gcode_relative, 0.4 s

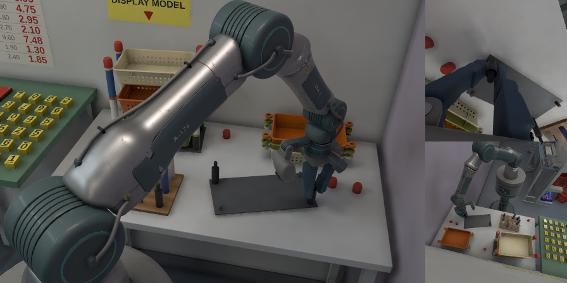R 643 -209 50, 0 0 -100, -76 65 0, 19. Base. Camera -262 -369 849, 73 36 -59, 45 -89 1

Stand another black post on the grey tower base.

G91 G1 X-0.1 Y0.3 Z0.8 A0.0 B0.0 C0.0 S29.4
